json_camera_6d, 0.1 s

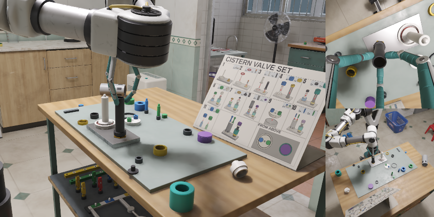R -135 -28 1001, -3 95 31, 28 -29 91, 27, tips 0 -20 200, 17 9 200, -17 11 200. Base. Camera 1240, 3 -95 -31
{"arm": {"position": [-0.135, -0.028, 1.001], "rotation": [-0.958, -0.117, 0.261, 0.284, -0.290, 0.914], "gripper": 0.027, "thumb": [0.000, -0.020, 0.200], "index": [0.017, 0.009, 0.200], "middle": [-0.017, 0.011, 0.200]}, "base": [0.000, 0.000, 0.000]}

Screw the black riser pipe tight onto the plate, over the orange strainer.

{"arm": {"position": [-0.135, -0.027, 1.002], "rotation": [-0.674, -0.250, 0.695, 0.738, -0.187, 0.648], "gripper": 0.010, "thumb": [0.000, -0.010, 0.197], "index": [0.003, 0.002, 0.195], "middle": [-0.004, 0.002, 0.195]}, "base": [0.000, 0.000, 0.000]}
